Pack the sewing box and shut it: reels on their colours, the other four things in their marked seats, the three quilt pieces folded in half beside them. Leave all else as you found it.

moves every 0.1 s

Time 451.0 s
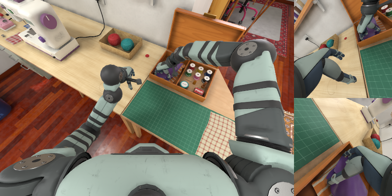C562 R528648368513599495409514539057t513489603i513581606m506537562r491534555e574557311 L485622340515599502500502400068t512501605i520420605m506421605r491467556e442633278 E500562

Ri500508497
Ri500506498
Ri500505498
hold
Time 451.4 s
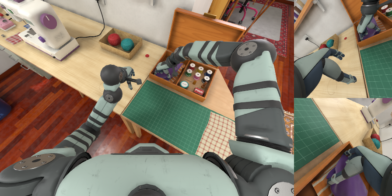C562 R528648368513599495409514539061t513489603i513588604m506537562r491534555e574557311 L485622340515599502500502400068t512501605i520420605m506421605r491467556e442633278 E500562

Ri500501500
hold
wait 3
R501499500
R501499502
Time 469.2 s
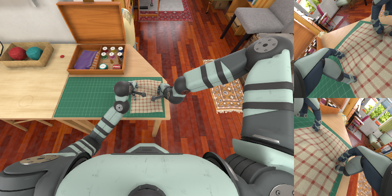C562 R523651338480598504501497600017t513526604i519553605m505559605r491534554e579554309 L487650340511599495499495400070t513501605i520420605m505415605r491466555e443640265 E500562

Lm500495500
Lm500497500
Lm500498500
Lm499499500
Lm499499501
Lm499500501
Lt500498500i500503500m500502501
L500502500t500497500m500505500
L500502501500500500500
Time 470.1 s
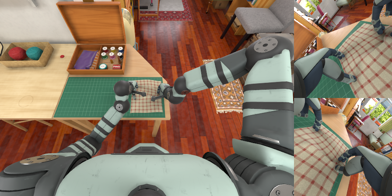C562 R523651337480598503501497600017t513525604i519553605m505559604r491534554e579554309 L487650340511599495499495400066t513499605i520423605m505418605r491466555e444640265 E500562

L500503500502500500500m500505500
R500501499 L500504498505500500500t500496500i500503500m500502500
L500504497505500500500t499500500i500500501m500504501
R500502499 L500504497504500500500t500501500i500499500m500505501
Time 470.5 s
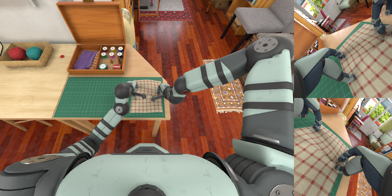C562 R523651337480598504501497600017t513525604i519553605m505559604r491534554e579554309 L487651341511599502499502400062t513497605i520425605m505420605r491466555e441640263 E500562

Li500499500
hold
Rt500499501 Lm500500499
Rm500500501
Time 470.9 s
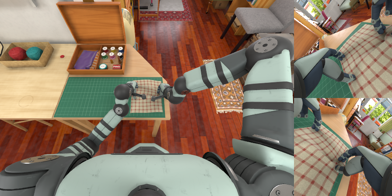C562 R523651338480598504501497600017t513525604i519553605m505558605r491534554e579554309 L487651341511599503499503400060t513497605i520423605m505424605r491466555e441640263 E500562

Lt500498500i500502500m500502500
Rt500499500 Lt500495500i500506500m500506501
Lt500491500i500509500m500509501
Lt500488500i500510500m500511500
Lt500499500i500511500m500509500
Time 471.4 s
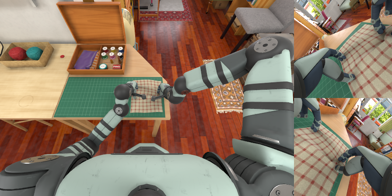C562 R523651338480598504501496600017t513525604i519553605m506558605r491534554e579554309 L487651341511599503499503400052t513495604i520432605m506428606r491466555e441640263 E500562

L500504499i500511500m500498500
Lt500501500i500511500
Lt500487500i499503499m499507499
Lt502471496i499508497m499516497r500500498
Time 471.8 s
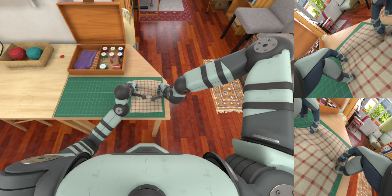C562 R523651338480598504501496600017t513525604i519553605m506558605r491534554e579554309 L487651341511599503499503400045t513495604i520444605m506430605r491466555e441640263 E500562

Lt503458488i498513494m499523493
Lt504458487i498514495m500518494r500500497
Lt503471487i498514496m500514496
Lt502484492i499513496m500510498r500500498
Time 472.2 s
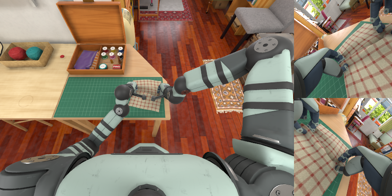C562 R523651338480598504501497600018t513525604i519553605m506558605r491534554e579554309 L487652340511599503499503400000t514463599i518452602m505451600r491466552e441640262 E500562

Lt502483492i499515496m499510498r500500498
Lr500500498
Lt501486494i498513496m500508498r500500498
Lt500492497i498511497m501504499r500499498
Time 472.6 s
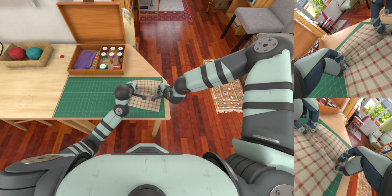C562 R523651338480598504501496600018t513525604i519553605m506558605r491534554e579554309 L487651341511599503499503400000t515464600i520454604m504457601r492466550e441640263 E500562

Lt499497500i498509498m501501501r500499498
Lt498499501i498507499m500500502r500499498
Lt498501502i499506499m500499502
Lt498502502r500499499
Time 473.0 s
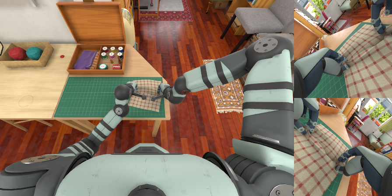C562 R523651338480598504501496600018t513525604i519553605m506558605r491534554e579554309 L487651341511599503499504400000t515466602i520455606m505457603r491465548e441640263 E500562

Li499505499r500499501
Lt499501500m500499501r500500502
Lt499502500r500501503
L500501498i499503499m500499501
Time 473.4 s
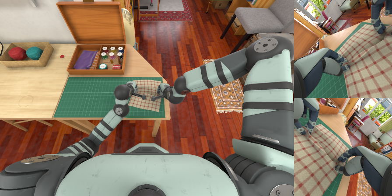C562 R523651338480598504501496600018t513525604i519553605m506558605r491534554e579554309 L487651341511599503499504400000t514468603i520457606m505456604r491465549e441640263 E500562

L500498499501500500500t499505501i500497500m500494502r500501503
L500495500502500500500t499510501i500487501m500487502r500501504
L500495502502500500500t499512501i501482501m500484501r500501505
L500497503i500485500
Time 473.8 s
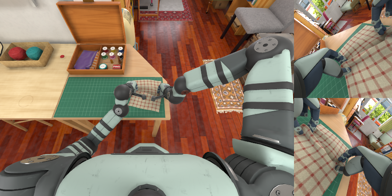C562 R523651338480598504501496600018t513525604i519553605m506558605r491534554e579554309 L487650341511599505499505400018t512477604i520447606m505445606r492467554e440640264 E500562

L500499503t500505500i500492499r500500502
L500499503
L500499503
L500499503
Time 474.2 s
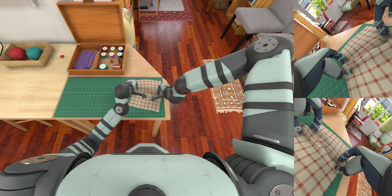C562 R523651338480598504501496600018t513525604i519553605m506558605r491534554e579554309 L487650343511599505499505400030t512482604i520439605m505439605r492467556e441640264 E500562

L500499503
L501500502
hold
hold
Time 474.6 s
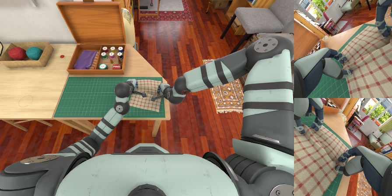C562 R523651338480598504501496600018t513525604i519553605m506558605r491534554e579554309 L487650344511599505499505400030t512482604i520439605m505439605r492467556e443640264 E500562

hold
L501501499497500501500
R499503499499500500500 L501502498494500501500
L502503497
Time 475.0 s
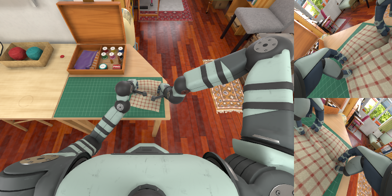C562 R523651338480598503501497600018t513525604i519553605m505558604r491534554e579554309 L487650343510599500499500400030t512482604i520439605m505439605r492467556e443639265 E500562

R500503499498500500500 L501504498498500500500
hold
hold
R500503499t500503500i500499500m500499501 L500502497t500498500i500502500m500501501
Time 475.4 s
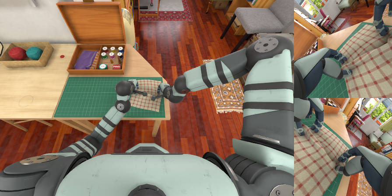C562 R523651338480598502501498600018t513525604i519553605m506558604r491534554e579554309 L488651343510599500499500400030t512482604i520439605m505439605r492467556e444640266 E500562

R500503500t501513497i500494499m499495499r500500499 L500502496t500494500i500506500m500504501
R500503501t503524491i499489496m499489497r500500498 L500502496t500491500i500509500m500508500
R500503502t504530485i498485494m499485494 L500502495t500490500i500510500m500504500
R500502501t503521488r500500498 L500503494t500496500i500506500m500500499
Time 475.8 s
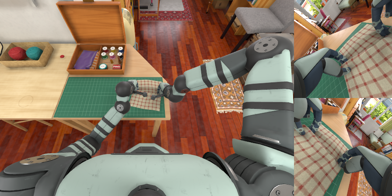C562 R523651339479598502501498600000t514542599i519545603m505551603r491534553e579554309 L488650342510599500499500400015t512473605i520449606m505440606r492467556e443639265 E500562

R500502501t502515492i498490496m500489496r500500498 L500503493t500496500i500505500
R500501501i498489496r500500498 L500502494t501495498i499503498m500507498r500500499
R500501501t503515492m500489496r500500498 L500502495t502483493i498509496m500515496r500500498
Rt503516491i498488495m499489495r500501498 L500502495t503473486i497513494m499519494r500500497
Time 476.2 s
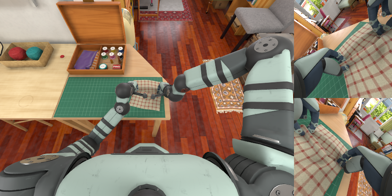C562 R523651339479598502501498600000t514542599i519545604m505550603r491534550e579554309 L488651340510599500499500400001t513465602i519454604m505448603r492466554e441639265 E500562

Rt503517491i498487495m499488495r500501498 L500501496t503476487i498512495m499515495
Ri498488495r500501498 Lr500500498
Rt503516492r500501498 L500500499t504479488i497514494r500500498
Rt502512494i498490496m500490496 Lt504479488m500509496r500500498
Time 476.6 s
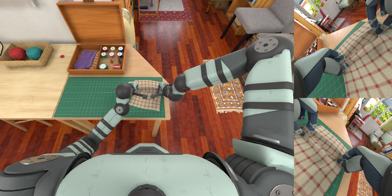C562 R523651340479598502501498600000t513542600i518544604m504549603r491536548e579554309 L488651340510599499499500400000t513461601i520454604m505452602r492466552e441639265 E500562

Rt502509496i500492496m501492497r500501499 L500500499r500500498
Rt502506497i500493497m501494498 Lt504480489r500500498
Rt501504499i499494498 Lt503482491i498514495m500508497r500499498
Rt500502500i499496499m500496499 Lt503484492i499513495m500507497r500499498
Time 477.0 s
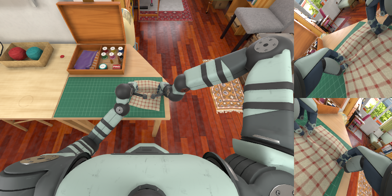C562 R523651340479598502501498600000t514542600i520544605m505549604r491536547e579554309 L488651340510599500499500400000t512461601i518453605m505452603r492466549e441639265 E500562

Rt500500501m500497499 Lt503485493
R500503499t500499501i499496499 Lt502487494i498511496m500505498r500499498
Rt500497502i499497499m500499500 Lt501490496i497509497m500503499
Rt500495502i499498499r500499501 Lt501493498i498507498m500502500r500499499
Rt500495502i499499499m500500501r500499502 Lt501496499i499506498m500501500
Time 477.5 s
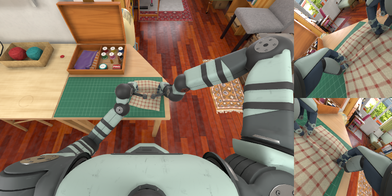C562 R523651340479598502501498600000t513539602i520544605m505549604r491536547e579554309 L488651340510599500499500400000t513462602i520454605m504452603r491465547e441639265 E500562

Rm500501501r500499503 Lt501497499m501500500r500499500
Rt500496501 Lt500499500i499505499m501499501
Rm500502501r500499503 Li499504499r500500501
R500501499t500497501 Lt501493497i498507497m500502499
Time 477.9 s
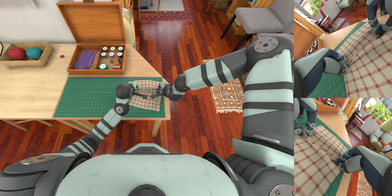C562 R523651340479598502501498600000t512536603i519544605m505548603r491535550e579554309 L488651340510599500499500400000t513463603i521454606m505452604r491464547e441639265 E500562

R500499499t501500501m500501501 L500500499t502485494i497510496m500506498
R500495499t501503499i500497499m500500501 L500499499
R500493499r500501498 Lt502486494m500506498
R500494499t500501500i500498500 L501499499t502485493i497511495r500500499
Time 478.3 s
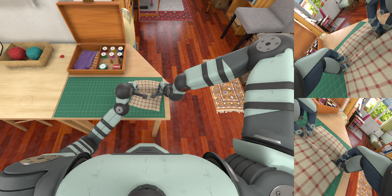C562 R523650339480598501501499600000t513537603i520544604m505548604r491535551e579552308 L488651340510599499499499400000t513462603i521454606m505452604r492464548e440639264 E500562

Rt500494502i500504501m500500501r500499504 Lm499506497
L500499499
hold
hold
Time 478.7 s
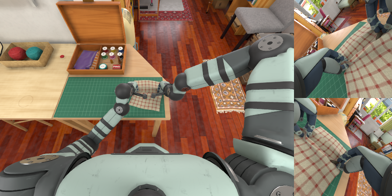C562 R523649339480598502501499600004t513531605i520547605m505548605r491534555e580552308 L488651339510599499499499400000t513462603i521455605m505453604r492464547e440639265 E500562

hold
R500497499t500499500i500501500m500501500 L500498499
R500495499t500495500i500505500m500504500 L500495499
R499494499t500492500i500508500m500508500 L500493499
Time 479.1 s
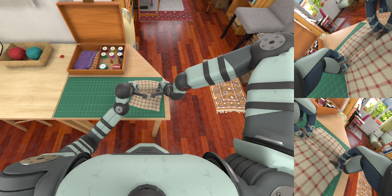C562 R523648339479598502501498600009t513528605i520550605m505551605r491534555e580551308 L488649339510599499499499400000t513462603i521455605m505453604r492464547e440639265 E500562

R499495497t500490500i500510500m500510500 L500492498
R499497496t500489500i500511500m500511500 L500491497
R499498496t500490500i500510500m500509500 L500490497
R499499496 L500491497
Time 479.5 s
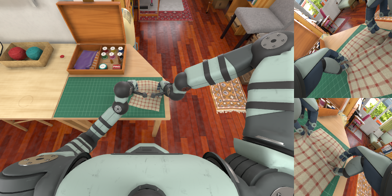C562 R523647338480598502501499600032t513518605i520562605m505562605r491534555e579550308 L488646339510599500499500400000t513462603i521455605m505453604r492464547e439638267 E500562

R499499496 L500492497
R499500496 L500494497
R500500497 L500496498
R500500498
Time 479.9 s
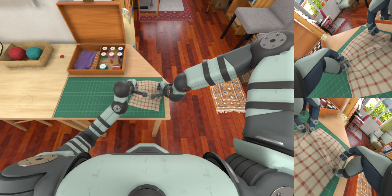C562 R523647337480598502501498600038t512514605i520565605m505564605r491534555e579550308 L488644338510599499500500400000t513462603i521455605m505453604r492464547e438637269 E500562

hold
L500499499
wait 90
R500496499
R500493499
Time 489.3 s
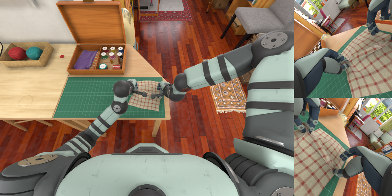C562 R523646337480598502501498600038t512514605i520565605m505564605r491534555e579549308 L488644338510599499499499400000t513462603i521455605m505453604r492464547e438637269 E500562

R500492500 L500497500
R500492500 L500495501
R499493500 L500494502
R499495499 L500493503
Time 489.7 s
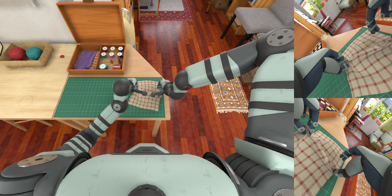C562 R522643337479598502501499600038t512514605i520565605m505564605r491534555e579547307 L488642339510599499499499400000t513462603i521455605m505453604r492464547e438637270 E500562

R500497499 L500492504
L500492504
L500494503
L500496501
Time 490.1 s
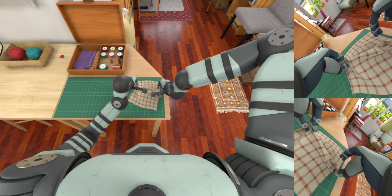C562 R523643337479598502501499600038t512514605i520565605m505564605r491534555e579547307 L488639341510599499500499400000t513462603i521455605m505453604r492464547e440636272 E500562

L500497500
hold
hold
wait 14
R498501498501501500500t500498500i500502500m500502500
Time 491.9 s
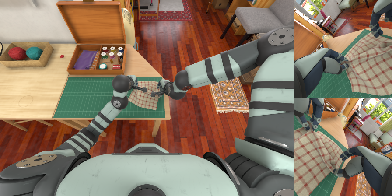C562 R523643337479598502501499600038t512514605i520565605m505564605r491534555e579547307 L488639341510599499500499400000t513462603i521455605m505453604r492464547e440636273 E500562

R497502496501504501500t500497500i500503500m500503500
R495505495501506501500
R495507494501507501500
R496509496501505500500
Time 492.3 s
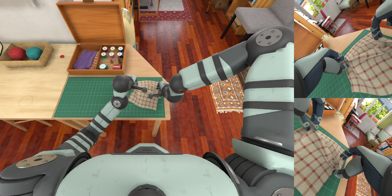C562 R521645336478598505509497600043t512512605i520568605m505567605r491534555e574548309 L488639341510599499500499400000t513462603i521455605m505453604r492464547e440636273 E500562

R497510497501503500500
R499509498
R500508499
R500506499
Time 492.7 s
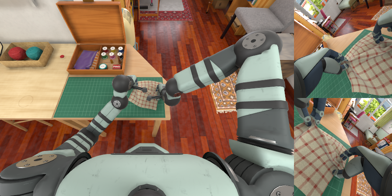C562 R520649336478597506511496599043t512511605i520568605m505567605r491534555e570552310 L488639341510599499500499400000t513462603i521455605m505453604r492464547e440636273 E500562

R500504499
R500502499
hold
hold
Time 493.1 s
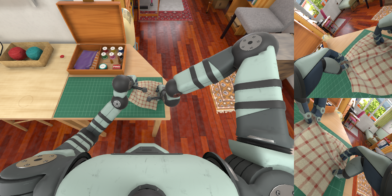C562 R520651336478597506511496599043t512511605i520568605m505567605r491534555e570553311 L488639341510599499500499400000t513462603i521455605m505453604r492464547e440636273 E500562

hold
R498498499t500503500i500498500m500498500
R497497500t500506500i500495500m500495500
Rm500495500
R498499500t500505500i500495500m500495500
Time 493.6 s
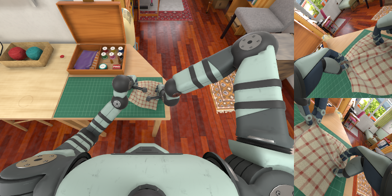C562 R520650336478597506511496599035t512516605i520564605m505563605r491534555e570552311 L488639341510599499500499400000t513462603i521455605m505453604r492464547e440636273 E500562

Rt500505500i500495500m500495500
Ri500495500m500495500
Rt500504500i500495500m500495500
Rt500505500i500495500m500495500
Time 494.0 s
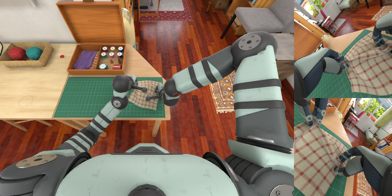C562 R519650336478597506511496599024t513520605i520558605m505557605r491534555e569552311 L488639341510599499500499400000t513462603i521455605m505453604r492464547e440636273 E500562

Rt500505500i500495500m500495500
Rt500505500i500495500m500494500
Rt500505500i500495500m500494500
Rt500505500i500495500m500494500
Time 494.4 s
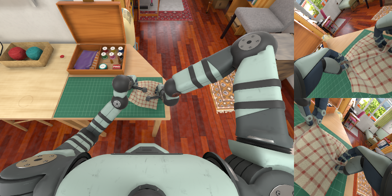C562 R519650336478597506511496599012t513526605i520552605m505551606r491534555e569552311 L488639341510599499500499400000t513462603i521455605m505453604r492464547e440636273 E500562

Rt500505500i500495500m500494500
Rt500505500i500494500m500494500
Rt500506500i500494500m500494500
Rt500506500i500494500m500494500
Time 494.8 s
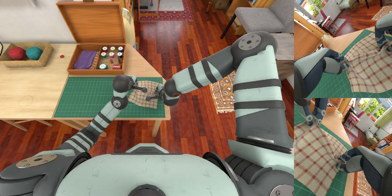C562 R519650336478597506511496599001t513531605i520546606m505544606r491534555e569552311 L488639341510599499500499400000t513462603i521455605m505453604r492464547e440636273 E500562

Rt500507500i500494499m500493499
Rt500506499i500494498m500495498
R500500499t501514496i498493498m499492496r500500499
Rt501524492i496489496m498487494r500500498
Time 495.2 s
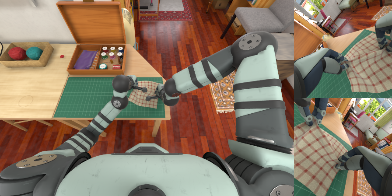C562 R519650336478597506511496599000t513531606i521543606m506543607r491534555e569552311 L488639341510599499500499400000t513462603i521455605m505453604r492464547e440636273 E500562

Rt502530489i495487495m497485492r500500497
hold
Rm498485491r500500498
Rr500500498
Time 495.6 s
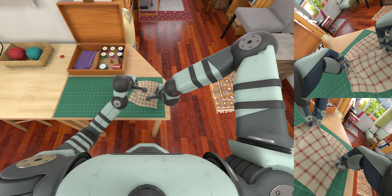C562 R519650336478597506511496599000t513532606i522540605m507543608r491534551e569552311 L488639341510599499500499400000t513462603i521455605m505453604r492464547e440636273 E500562

Rr500500498
Rr500500498
Rr500501498
Rr500501498
Rr500501498
hold
Rr500501499
Rr500501499
Rr500501499
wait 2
